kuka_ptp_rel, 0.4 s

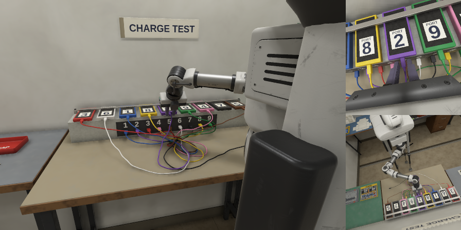R joints 56 94 -86 106 -116 75 63, 851 -47 118, 56 -10 -82, -16 -99 1, 21. Torso joints 594. Base. Camera 54 271 410, 87 -36 -33, -38 -92 0

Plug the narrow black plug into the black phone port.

PTP_REL {A1 4.62, A2 2.48, A3 2.40, A4 6.04, A5 1.14, A6 6.22, A7 8.93}
